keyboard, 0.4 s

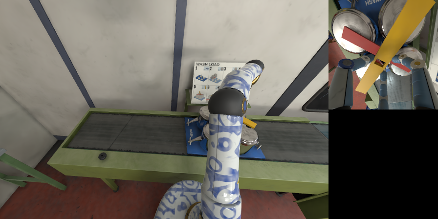R 386 472 500, 0 100 -1, 74 1 67, 46, tips 0 -32 147, 25 16 146, -26 16 146. Base. Camera 705, 0 68 74, 100 0 0

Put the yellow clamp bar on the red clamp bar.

> d6 f9 w2 e1 x15 index 1 -1 1
